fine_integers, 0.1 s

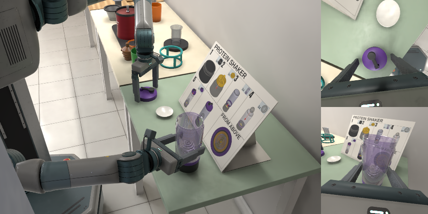R 692 288 98, 7 95 -30, 100 -7 0, 85. L 304 477 21, 0 0 -100, 13 -99 0, 122. Base. Camera 1112 -313 820, -53 58 -62, 74 67 -1
69166,28781,9755,-14927,-13856,-10943,8480,30446,47705,2062,-31341,-2017,16,12242,0,0,0

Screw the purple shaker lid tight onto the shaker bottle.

69168,28777,9768,-14921,-13864,-10961,7290,30430,47685,1548,-31343,-2022,-9,12242,3,5,-3
